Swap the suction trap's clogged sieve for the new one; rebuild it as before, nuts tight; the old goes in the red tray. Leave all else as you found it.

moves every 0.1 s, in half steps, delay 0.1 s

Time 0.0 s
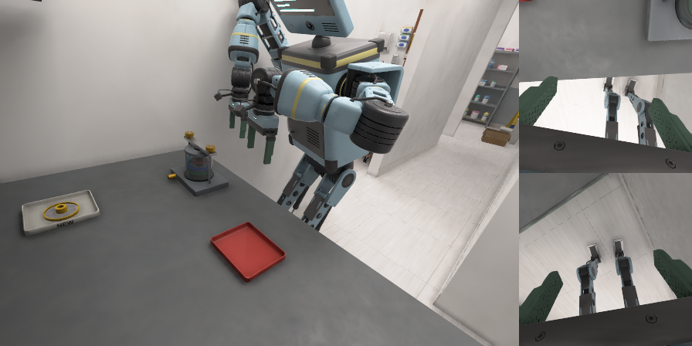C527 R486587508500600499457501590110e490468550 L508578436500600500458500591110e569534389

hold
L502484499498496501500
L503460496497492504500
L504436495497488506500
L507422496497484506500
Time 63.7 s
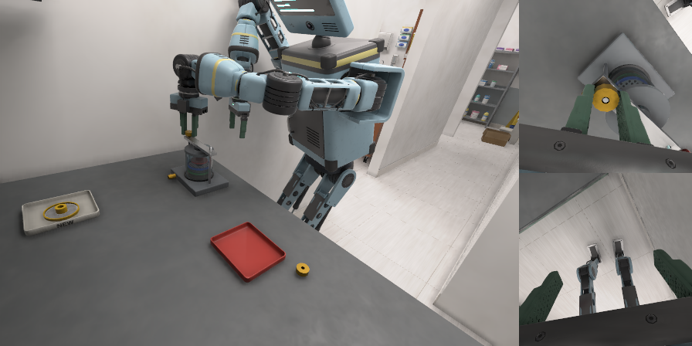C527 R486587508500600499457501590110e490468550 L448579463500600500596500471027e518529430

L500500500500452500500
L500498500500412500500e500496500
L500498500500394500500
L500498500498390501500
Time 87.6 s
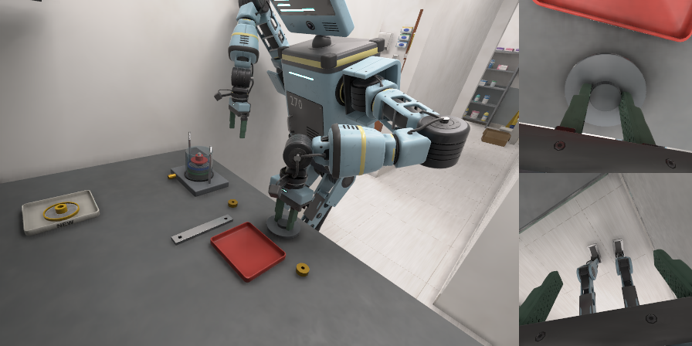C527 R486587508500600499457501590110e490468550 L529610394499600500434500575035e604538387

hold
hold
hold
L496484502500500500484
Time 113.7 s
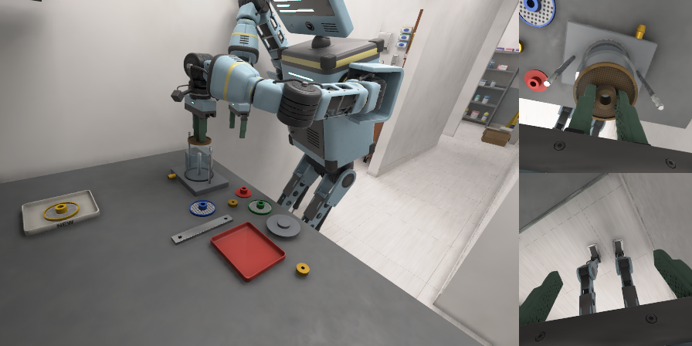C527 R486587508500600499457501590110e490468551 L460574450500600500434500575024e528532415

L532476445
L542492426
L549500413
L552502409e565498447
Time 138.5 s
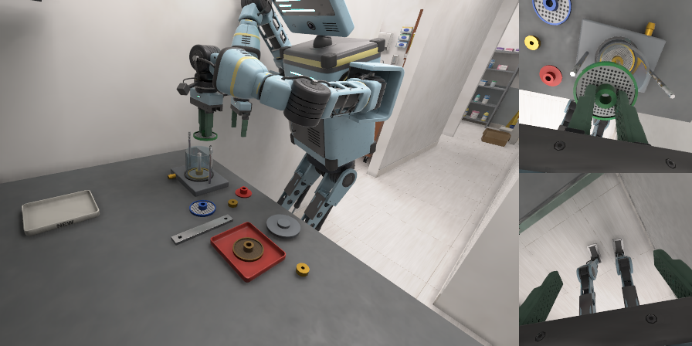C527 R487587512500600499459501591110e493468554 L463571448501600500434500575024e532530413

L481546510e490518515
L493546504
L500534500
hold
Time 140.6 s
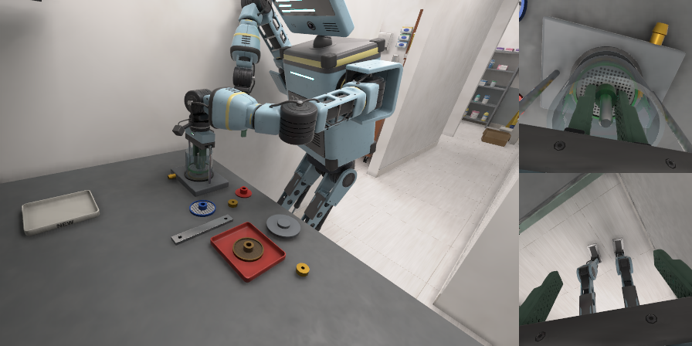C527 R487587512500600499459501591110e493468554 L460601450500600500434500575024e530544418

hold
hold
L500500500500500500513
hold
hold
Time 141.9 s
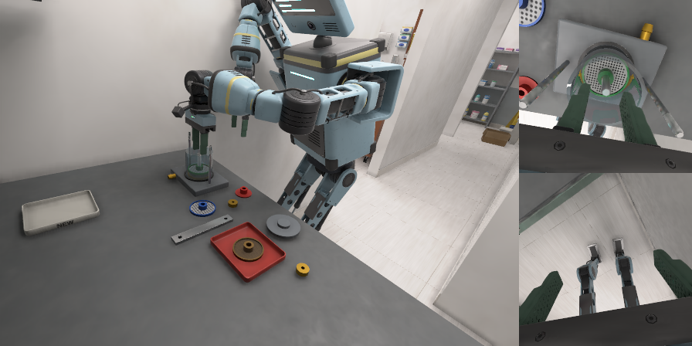C527 R487587512500600499459501591110e493468554 L460585450500600500434500575037e529536417

L504446478
L511466456500502500500
L517482434500504500500e530484466
L522494418502506499500
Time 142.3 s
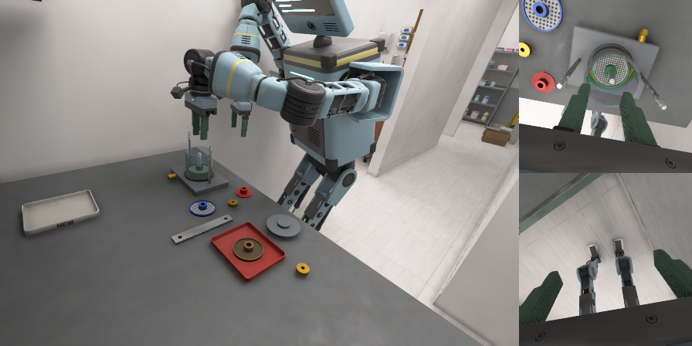C527 R487587512500600499459501591110e493468554 L461573445500600500435500576037e531531415

L524500408500506500500
L522512414500506500500
L521526423499506498500
L516546440499506498500
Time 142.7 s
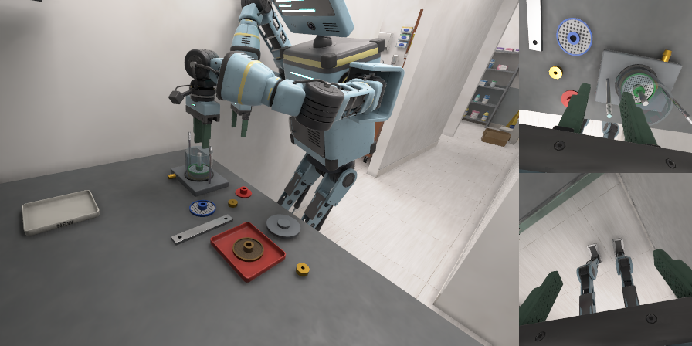C527 R487587512500600499459501591110e493468555 L466573426500600500438500579037e540530406

L511570453
L509586461500502500500e523532488
L508586464
L508576468
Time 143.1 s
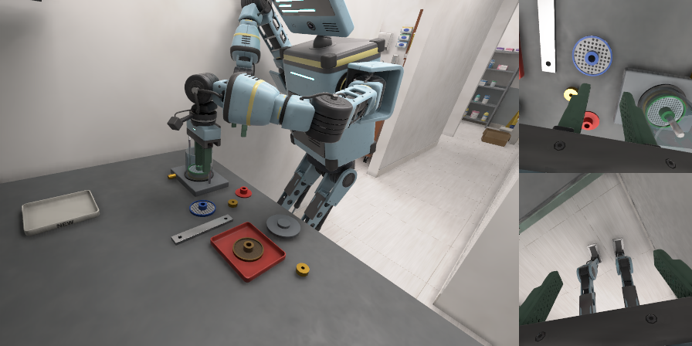C527 R487587512500600499459501591110e493468555 L469587415501600500441500581037e545536403

L506562477498502501500
L505542484
L502520492
hold
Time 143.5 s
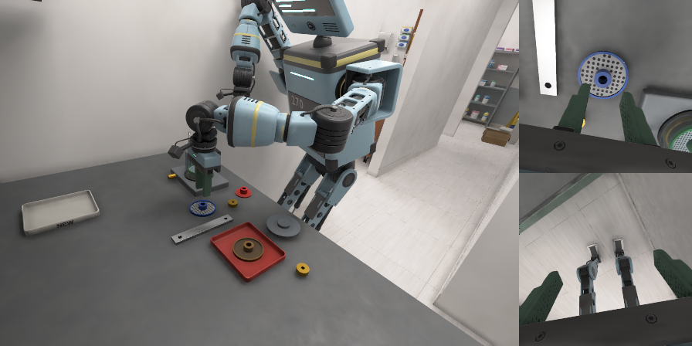C527 R487587512500600499459501591110e493468555 L470601410500600500442500581037e547542403

hold
hold
L500526500
L499550498
L501554497
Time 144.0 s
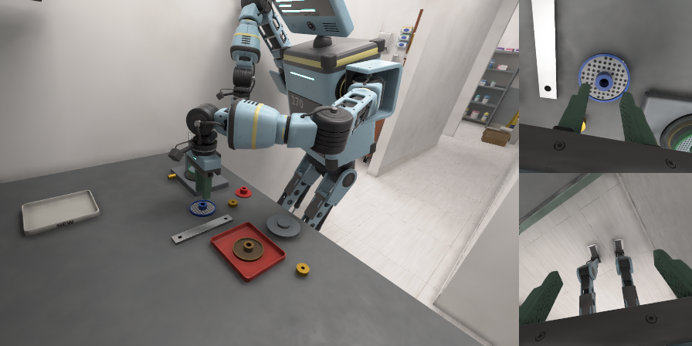C527 R487587512500600499459501591110e493468555 L470603409500600500442500581037e547543403

L499538498
L500520500
hold
hold
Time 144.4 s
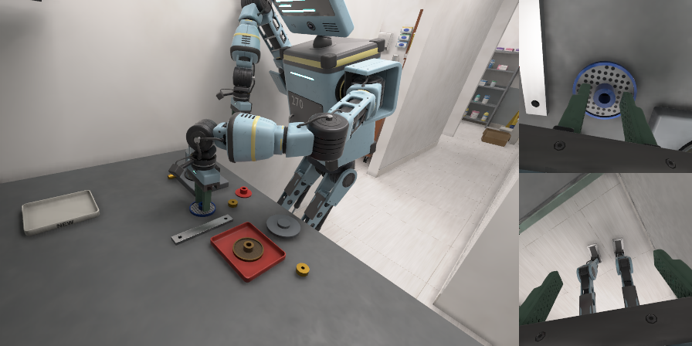C527 R487587512500600499459501591110e493468555 L470612409500600500442500581037e547548404

L500500500500500500463
hold
hold
hold
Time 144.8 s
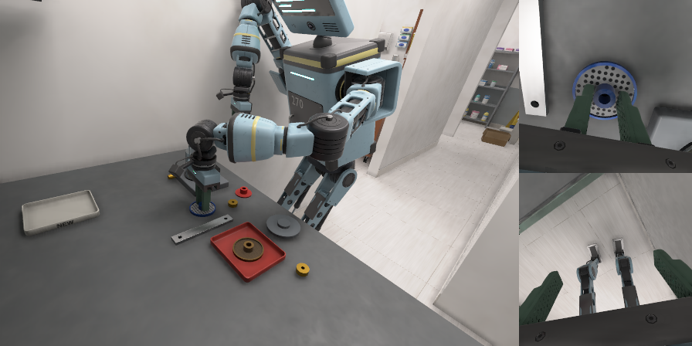C527 R487587512500600499459501591110e493468555 L470612409500600500442500581024e547548404

L500496500
L501472502
L499444503e502470490
L497424511e498460492
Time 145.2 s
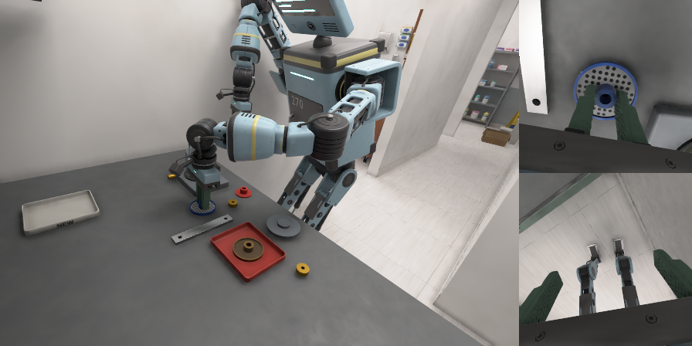C527 R487587512500600499459501591110e493468555 L470610409500600500442500581024e547547404

L495414521502498499500
L493408529
L491410534500498500500
L489410535
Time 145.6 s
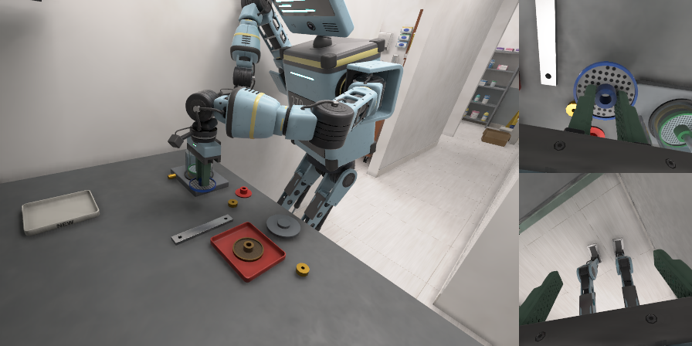C527 R487587512500600499459501591110e493468555 L469591413500600500441500581024e546538403

L490412537500498500500
L489428547500496500500e476462515
L485450558500496500500
L480474574500494500500
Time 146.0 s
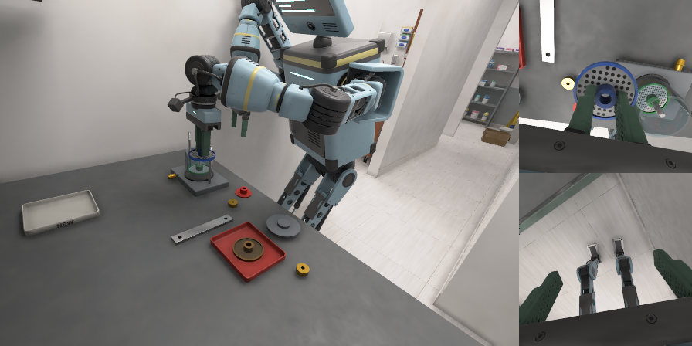C527 R487587512500600499459501591110e493468555 L467573422500600500439500579024e542530405

L476492587502494499500
L475500590500494500500
L478504582500494500500
L485518565e471504531
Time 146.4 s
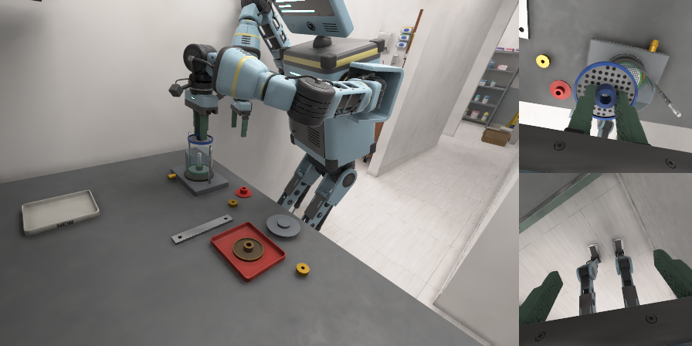C527 R487587512500600499459501591110e493468555 L462570440500600500436500577024e533529412

L489534547500498500500
L494544523
L499548507
L499532498
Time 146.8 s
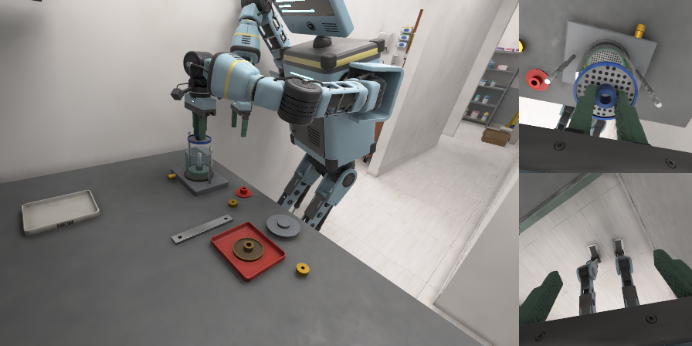C527 R487587512500600499459501591110e493468555 L459577451500600500434500575024e528533417

hold
hold
hold
L501520502
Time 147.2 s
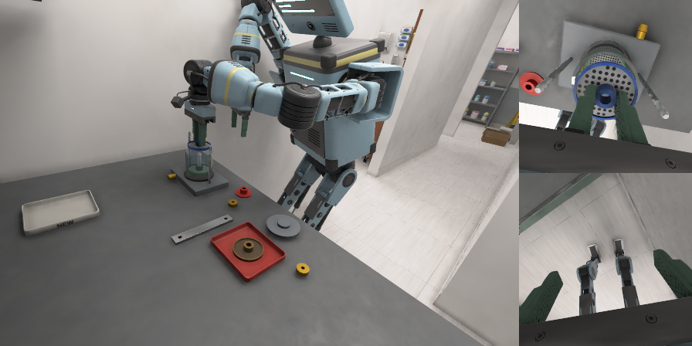C527 R487587512500600499459501591110e493468555 L459580450500600500434500575024e529534417

L501538502
L502536499
L499520498
L500510500
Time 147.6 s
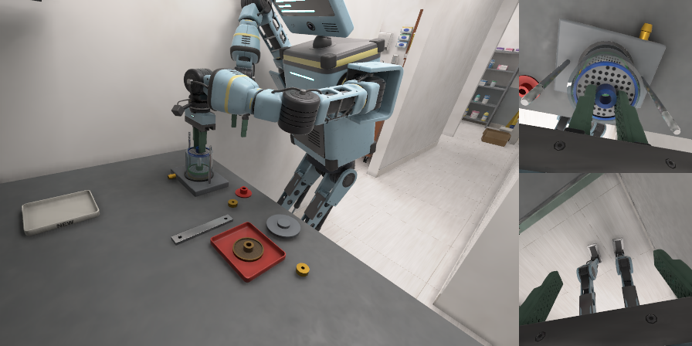C527 R487587512500600499459501591110e493468555 L459586450500600500434500575024e529537417

hold
hold
hold
L500516500
L500534500
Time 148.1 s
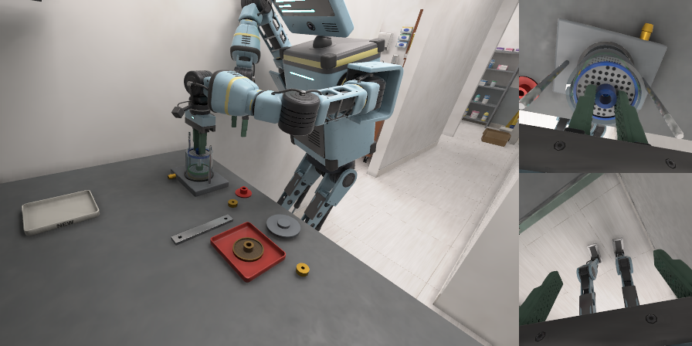C527 R487587512500600499459501591110e493468555 L459587450500600500434500575024e529538417

L500540500
L500534500
L500528500e503506501
L500520500
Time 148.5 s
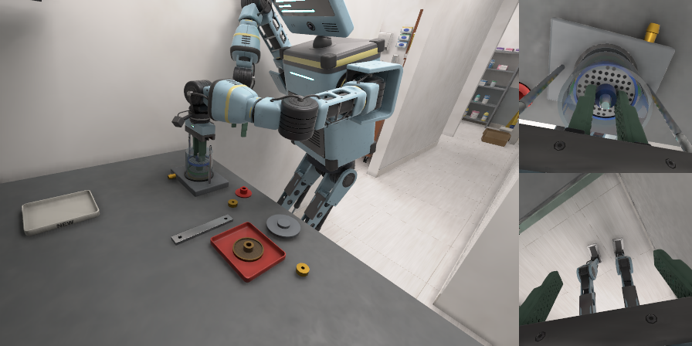C527 R487587512500600499459501591110e493468555 L459595450500600500434500575024e529542418

hold
hold
L500500500
hold
L500500500500500500513
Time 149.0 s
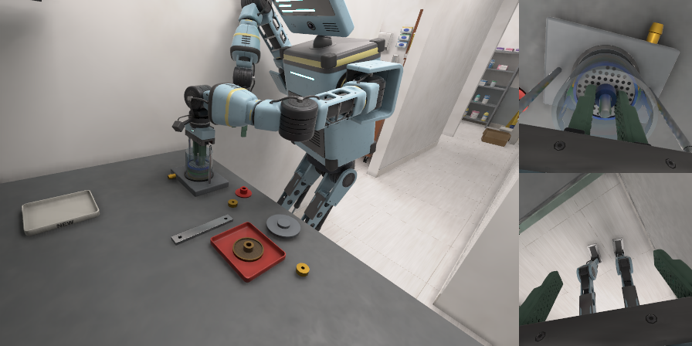C527 R487587512500600499459501591110e493468554 L459598450500600500434500575024e530542418

L500500500
hold
hold
L500496500
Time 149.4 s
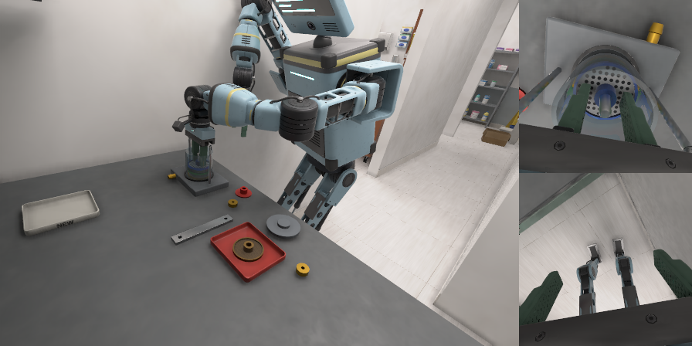C527 R487587512500600499459501591110e493468554 L459598450500600500434500575037e530542418

L500470500
L500438500
L500420500
L502418499
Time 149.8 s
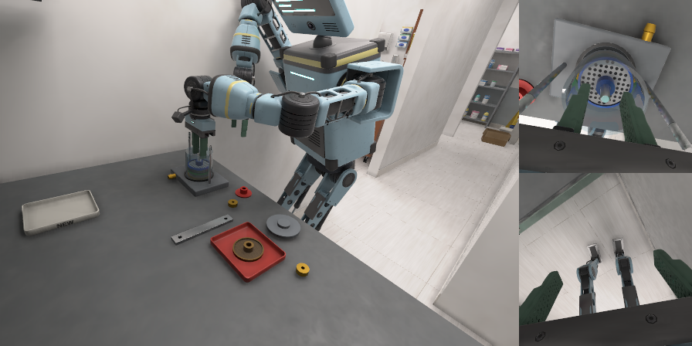C527 R487587512500600499459501591110e493468555 L459589450500600500434500576037e529539418

L506424499
L517438493e509466486
L540460486e526478468
L562478476
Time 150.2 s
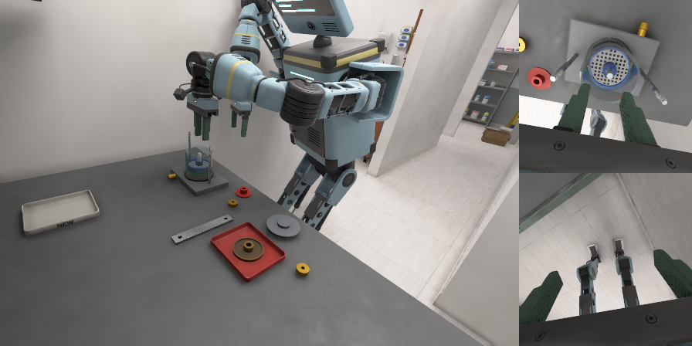C527 R487587512500600499459501591110e493468554 L462573449500600500434500576037e530531416

L581492469
L590500466
L588516469
L578532472
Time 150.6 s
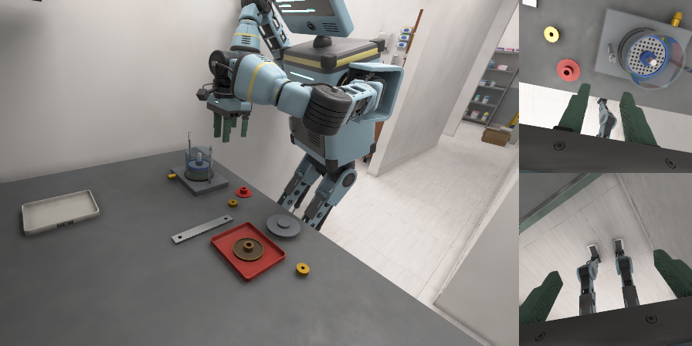C527 R487587512500600499459501591110e493468555 L480572443499600500434500576037e543532404

L560558477
L545580483e549530477
L540588486
L535586486
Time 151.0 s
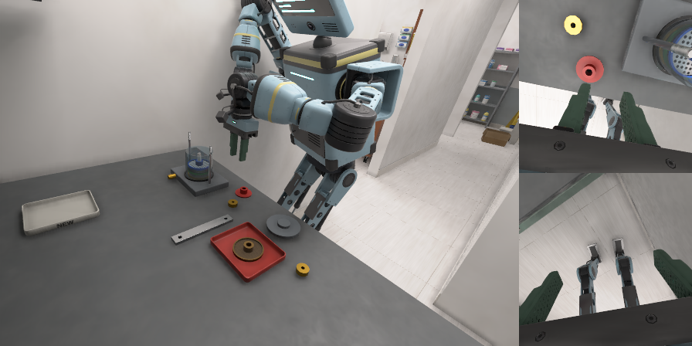C527 R487587512500600499459501591110e493468555 L493586438500600500434500575037e556537396

L530576489
L523558492
L513532495
hold
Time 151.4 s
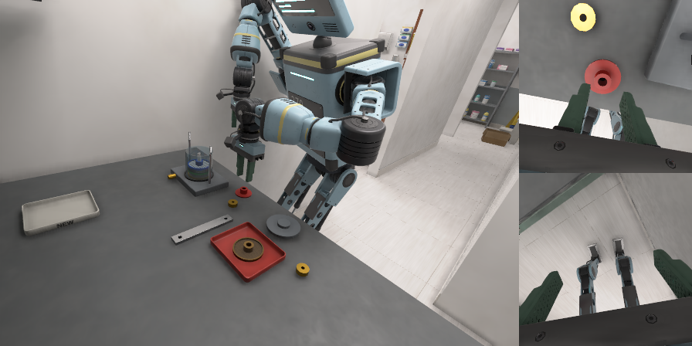C527 R487587512500600499459501591110e493468555 L499601436500600500434500575037e563544394

hold
hold
hold
L499526498
L501552497
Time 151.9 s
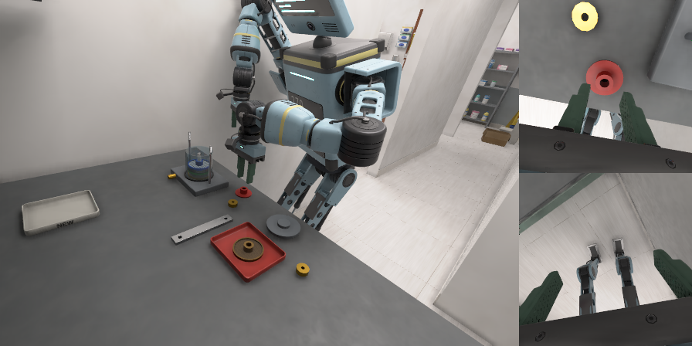C527 R487587512500600499459501591110e493468555 L499602436500600500434500575037e564545394

L501552497
L499538498
L500522500
hold
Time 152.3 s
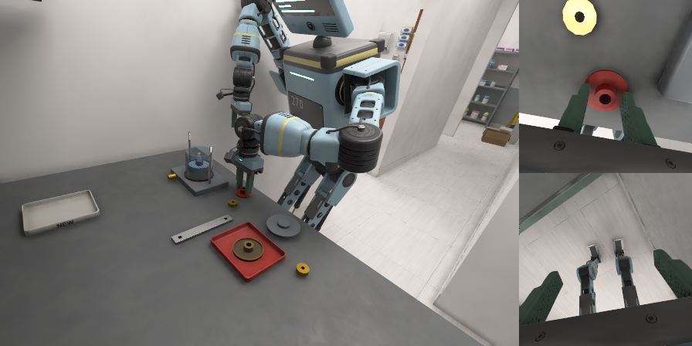C527 R487587512500600499459501591110e493468555 L499612436500600500434500575037e565549395

hold
L500500500500500500463
hold
hold
hold
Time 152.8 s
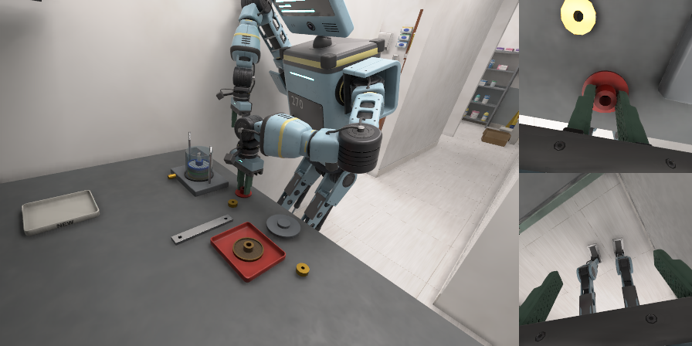C527 R487587512500600499459501591110e493468555 L499612436500600500434500575024e565549395

L500496500
L500472500e500482496
L498446501e497470495
L490426503
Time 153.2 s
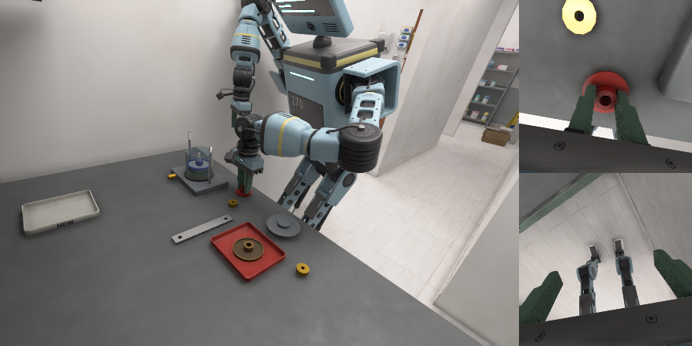C527 R487587512500600499459501591110e493468555 L499610436500600500434500575024e565548395

L481416508
L472412511
L464412512
L460412514
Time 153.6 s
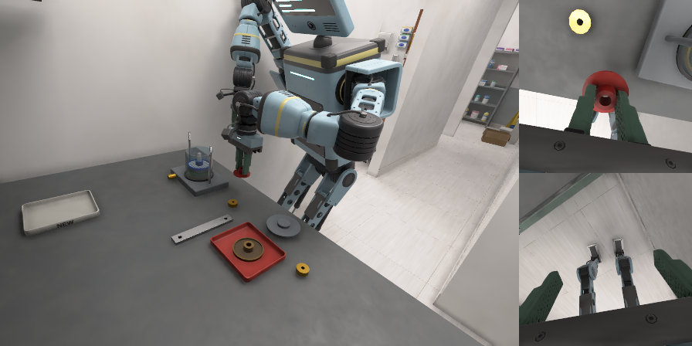C527 R487587512500600499459501591110e493468554 L495592437500600500434500575024e560541395

L457414518e453458518
L451428519
L443446521
L430466526
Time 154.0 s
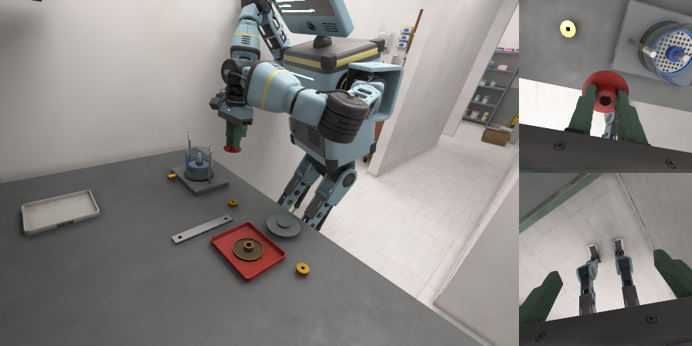C527 R487587512500600499459501591110e493468555 L486574440500600500434500575024e550533399

L419486531
L419500531
L426506528
L441518522
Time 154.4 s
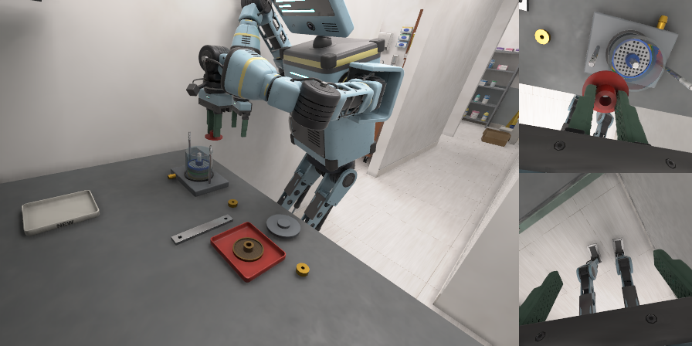C527 R487587512500600499459501591110e493468555 L469570447501600500434501575024e535530410

L460532514
L479546507
L490550503
L497532499
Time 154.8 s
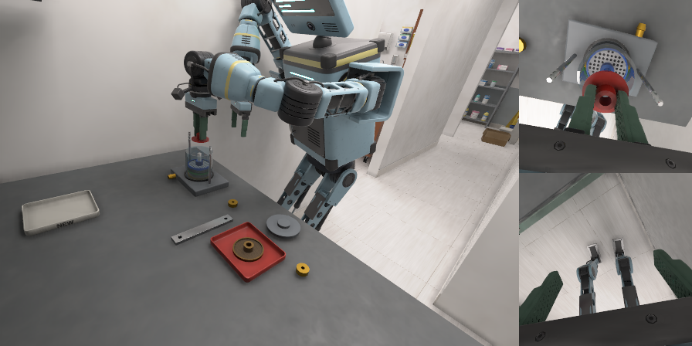C527 R487587512500600499459501591110e493468555 L460576450500600500434500575024e529532417

L500508500e503498496
L500500500e501492497
hold
hold
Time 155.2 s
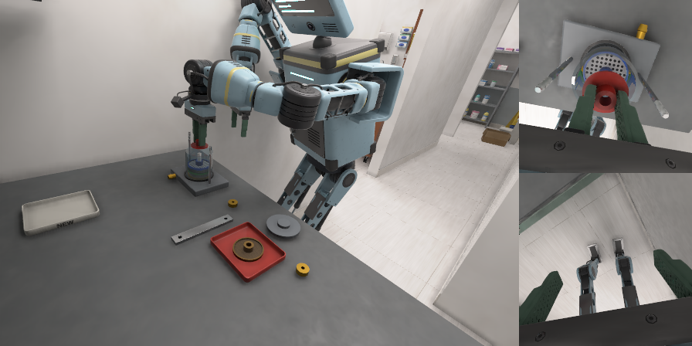C527 R487587512500600499459501591110e493468555 L459580450500600500434500575024e529534417

L500520500
L500538500
L502536499
L499522498
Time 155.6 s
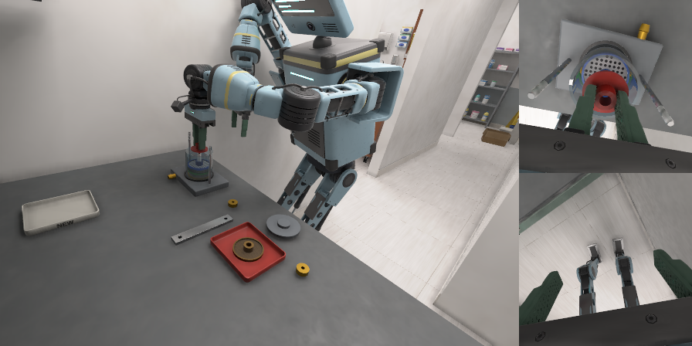C527 R487587512500600499459501591110e493468555 L459584450500600500434500575024e529536417

L499510498
hold
hold
L501516502
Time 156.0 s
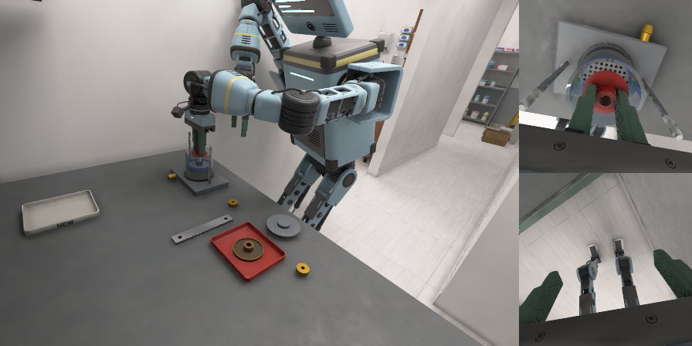C527 R487587512500600499459501591110e493468555 L459587450500600500434500575024e529537417

L501530502
L500530500
L499520498
L500510500
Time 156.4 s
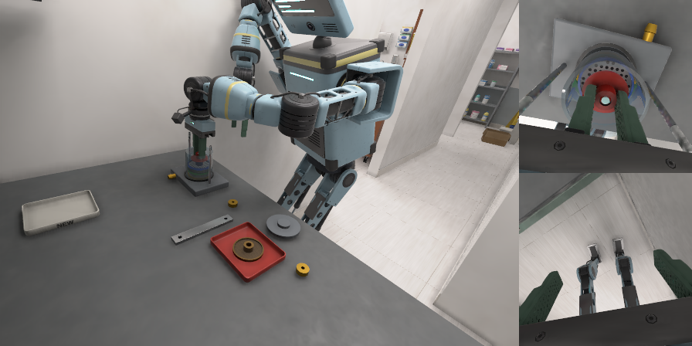C527 R487587512500600499459501591110e493468555 L459592450500600500434500575024e529540417

hold
hold
L500500500500500500513
hold
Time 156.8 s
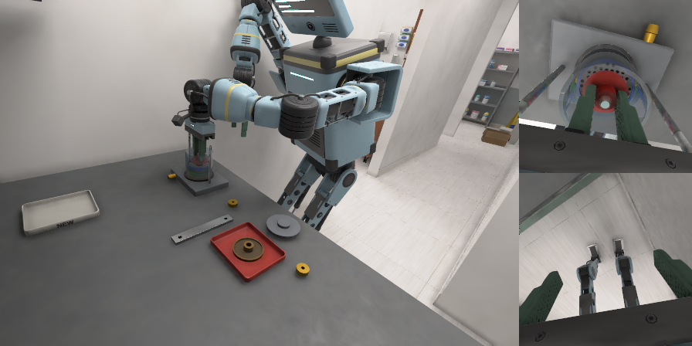C527 R487587512500600499459501591110e493468555 L459593450500600500434500575024e529540418

hold
hold
L500484500
L500458500
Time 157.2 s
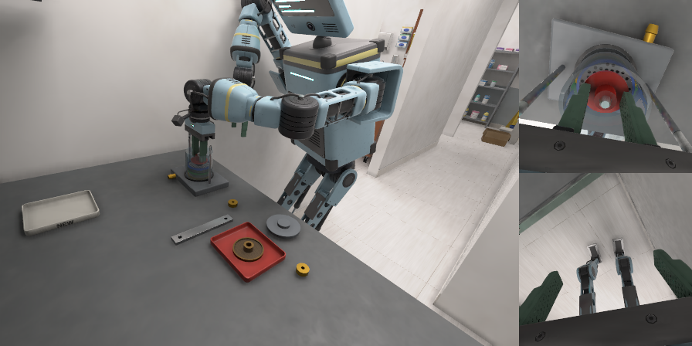C527 R487587512500600499459501591110e493468555 L459592450500600500434500575037e529540417

L500436500500500500515
L500426500e497458499
L505428497
L516442487
